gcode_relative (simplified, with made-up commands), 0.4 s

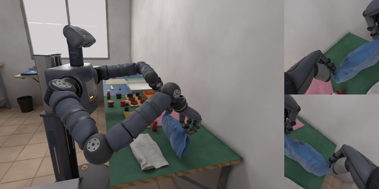R 629 -234 164, 2 5 -100, 94 35 3, 0, tips 14 42 123, 22 48 125, 3 48 126, -13 47 121, -27 49 109. L 577 -51 164, 4 -3 -100, -98 -20 -3, 0, tips 15 -37 123, 22 -48 125, 4 -45 124, -12 -47 122, -28 -48 109. Base. Camera 449 -821 522, -4 94 -33, 100 5 3

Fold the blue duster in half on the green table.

T1 G91 G1 X1.2 Y0.0 Z-8.2
T2 G91 G1 X0.1 Y-0.2 Z-8.2 A0.0 B0.5 C0.0 S0.0
